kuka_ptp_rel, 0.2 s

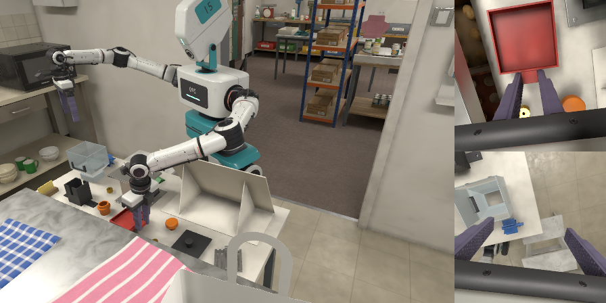R joints 117 40 -113 55 -71 98 -168, 570 -380 278, 0 0 -100, 0 -100 0, 128. L joints 91 39 -108 73 -78 68 -41, 568 246 46, 4 -14 -99, -95 -32 0, 27. Torso joints 318. Base. Camera 889 1083 810, -57 -66 -48, -76 66 0

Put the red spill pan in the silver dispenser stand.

L: PTP_REL {A1 -2.59, A2 0.70, A3 5.21, A4 0.23, A5 -3.30, A6 2.72, A7 0.63}
L: GRIP(1.3)
